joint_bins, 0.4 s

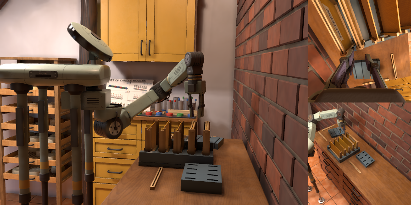R joints -43 113 58 98 62 112 -126, 640 -96 187, 6 -4 -100, -85 52 -7, 30. Torso joints 612. Base. Camera 439 -1553 411, 1 99 -12, 100 0 2

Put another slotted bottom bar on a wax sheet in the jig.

87 120 142 126 134 121 253 65 128 128 128 128
